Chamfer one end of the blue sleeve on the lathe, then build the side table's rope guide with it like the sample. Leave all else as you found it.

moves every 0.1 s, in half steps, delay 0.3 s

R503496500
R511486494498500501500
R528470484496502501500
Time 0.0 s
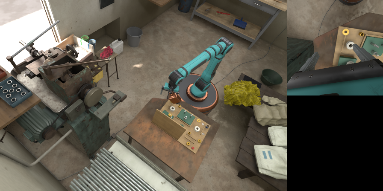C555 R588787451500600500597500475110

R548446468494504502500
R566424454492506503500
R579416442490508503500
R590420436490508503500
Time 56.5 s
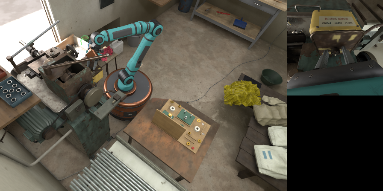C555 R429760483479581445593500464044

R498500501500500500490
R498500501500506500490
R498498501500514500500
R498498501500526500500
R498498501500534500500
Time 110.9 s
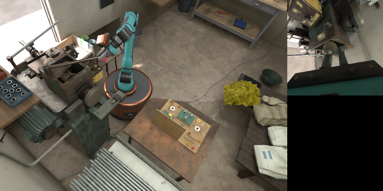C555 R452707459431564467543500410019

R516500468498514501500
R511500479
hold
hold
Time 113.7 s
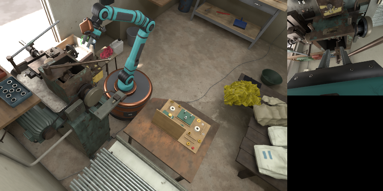C555 R426700481461579452583507444032

R428514561514462492500
R425514563514458492500
R422518563514456492500
R420520559515456493500
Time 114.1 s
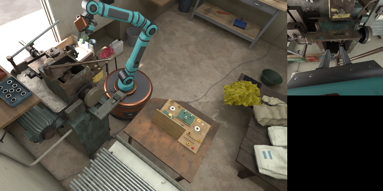C555 R415702490475583450593506464032

R417524549515456493500
R416526535516456495500
R413532522516454498500
R411536506516454498500
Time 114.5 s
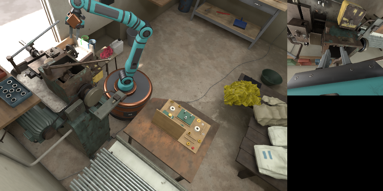C555 R403705499490587452599504487032

R410540491516454501500
R408544475514456502500
R406548466512456506500
R407550461511454504500
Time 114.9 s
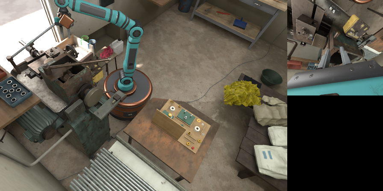C555 R387710504504591459599502515032

R406548456512454506500
R405548455512454506500
R407550455512456506500
R413556456511456504500
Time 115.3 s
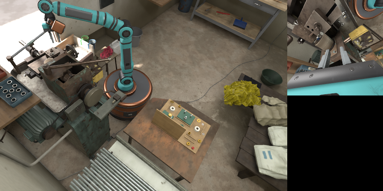C555 R369719499512594469590502543032

R428566459508458501500
R458578469506464495500
R489584479504474489500
R510578487503482488500
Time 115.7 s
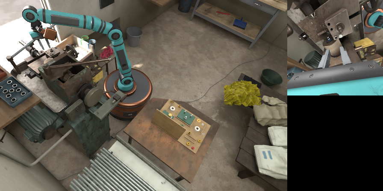C555 R350730490517597482572500569032

R517562492501488489500
R512536496
hold
hold
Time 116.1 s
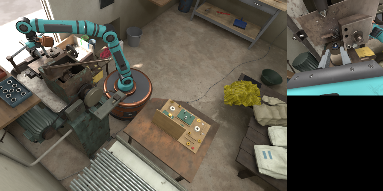C555 R347743486525596487561495579032

hold
hold
hold
R504496499
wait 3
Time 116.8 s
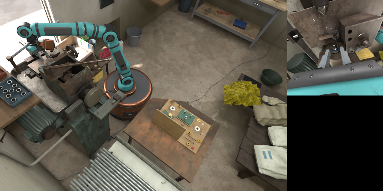C555 R348748486528595488558493581032

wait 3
R504508499
R507518500
R507526500
R507526500
R507526500
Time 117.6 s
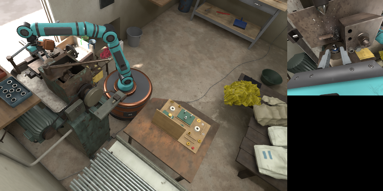C555 R348749485528595488558493581032

R507524500
R507516500
hold
hold
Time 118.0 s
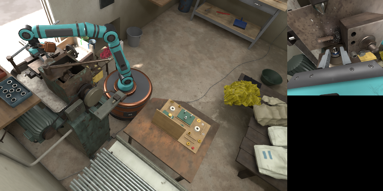C555 R349754485528595488558493581032

hold
R503498500500500500487
hold
hold
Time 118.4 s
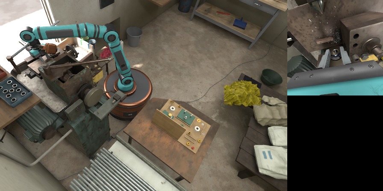C555 R350756485528595488558493581032

hold
R501496502501500502492
R496496505502502503500
R492496509505504506500
R489496511505506509500
R487494513506508511500
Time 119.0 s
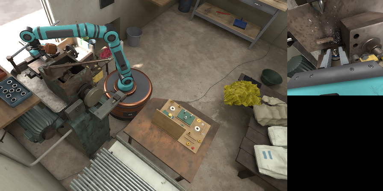C555 R349756485528595488558493581024

R485490514505506509500
R484482512505502506500
R483454508502498503500
R487422503
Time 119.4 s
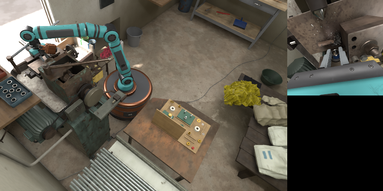C555 R347756487523597490562493578024

R492392503499506498500
R500382507498518497500
R515404519496530498500
R526436530496538501500
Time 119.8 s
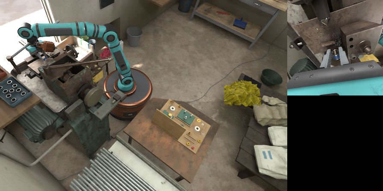C555 R344749488521597492562493578024

R535464542496544501500
R537482545496546501500
R535494546497546502500
R537498548497546502500
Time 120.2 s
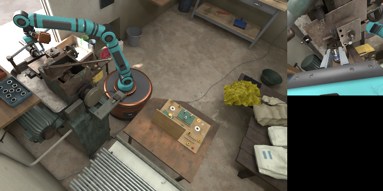C555 R345732491520597487573494568024

R538496546497546502500
R538496546497546502500
R538496546497546502500
R538498546498546504500
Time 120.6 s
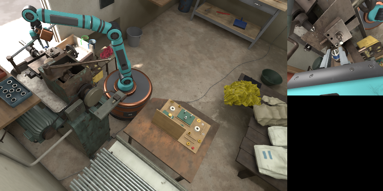C555 R351731499515597480589496545024

R537498548498546504500
R537498545497546502500
R535500546497546502500
R537506545497546502500
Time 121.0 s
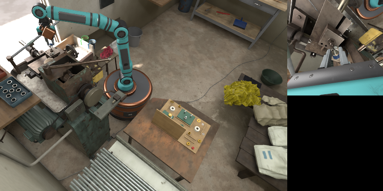C555 R357731507507597475598498517024

R536514543498546504500
R535524542500546503500
R530544535498546501500
R524566532498546501500
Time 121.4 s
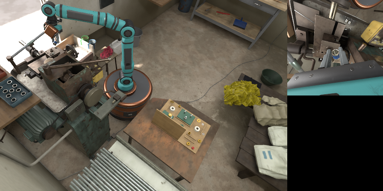C555 R364732516497596472599499485024

R517592522498542501500
R513610513501536502500
R506608505501528502500
R505594504501522502500
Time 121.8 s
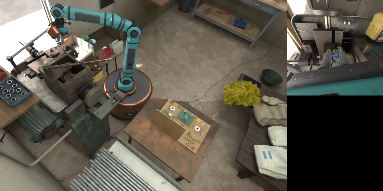C555 R369741522488596474590499457024

R504564502
R504540502
R503520500
hold
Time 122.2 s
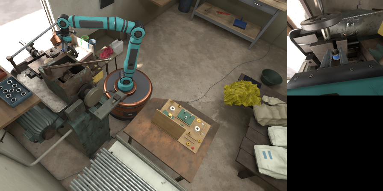C555 R369758523484596476582500443024

hold
hold
R503498500500500500514
hold
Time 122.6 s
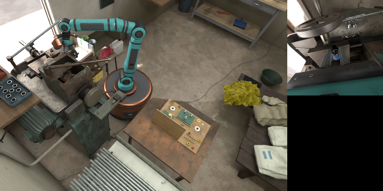C555 R370764523483596477581500441024

hold
hold
R504486505
R507466510
R517454525492500503500
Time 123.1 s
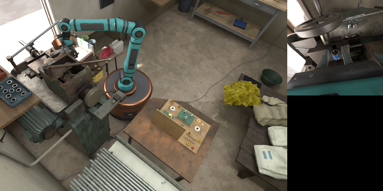C555 R370764523483596477581500441038

R528456549481500512500
R541466572472500519500
R546476586468500524500
R547484587467502526500
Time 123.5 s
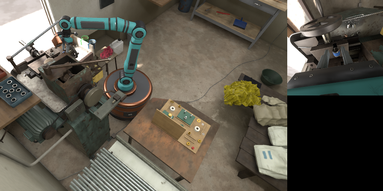C555 R371758526482595474581500441038

R544490587467502526500
R544494587467500526500
R544502587468500524500
R540522578471500522500
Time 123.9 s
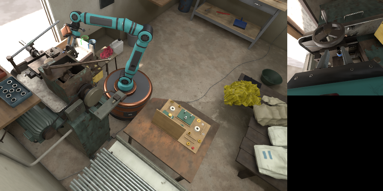C555 R379755541469584456581499441038

R526560556478500517500
R512596531485500509500
R500618510
R495620496
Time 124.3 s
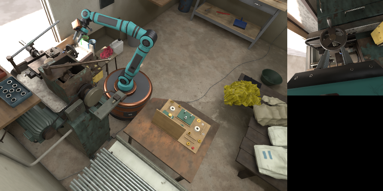C555 R386756555457568441581500441038

R490612487
R485598481
R481576472
R477556467
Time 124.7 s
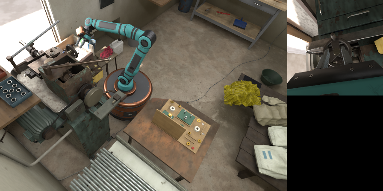C555 R386779556455564437581500441038

R478542464
R480532470
R487518483
hold
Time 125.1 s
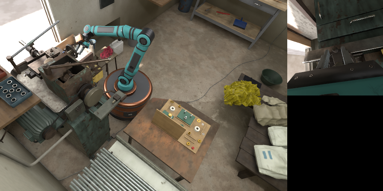C555 R382790552455564438581499441038

hold
hold
R503498500501500502497
hold
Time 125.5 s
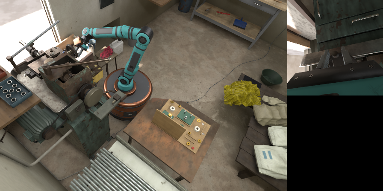C555 R380794548455564438581499441038

R503498500500500500497
hold
R501498502500500500497
hold
R502498503500500500497
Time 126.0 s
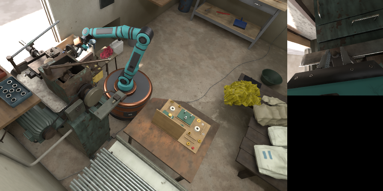C555 R380794548455565438581500441032

hold
R503498500500500500497
hold
R503498500500500500497
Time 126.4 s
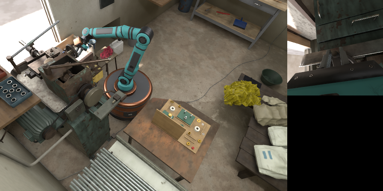C555 R380794548455565438581500441026

hold
R501498502498500501497
hold
R501498502500500500497
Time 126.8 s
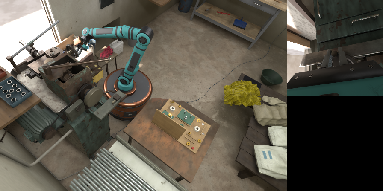C555 R380794548455565438581500441020

hold
R506498498
R519496488
R539486475
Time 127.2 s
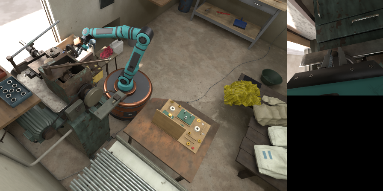C555 R380794548455564438581500441019

R561460458
R569430455
R555398463
R528382484
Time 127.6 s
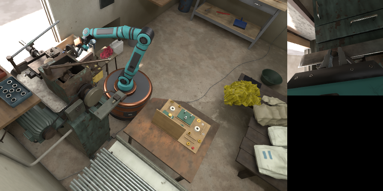C555 R382794547455565438581499441019

R493380508
R462392529
R435416550
R416450562
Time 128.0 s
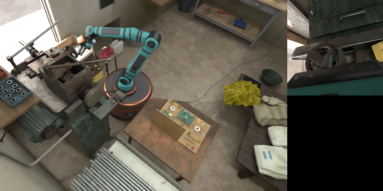C555 R391777540456565438581499441019

R404492569
R406536568
R422574555
R448598537
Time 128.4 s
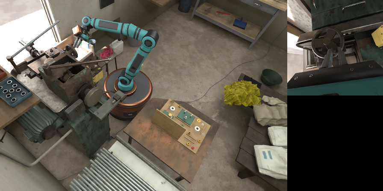C555 R383763546456565438581499442019

R478616517
R509616495
R542606473
R567582456
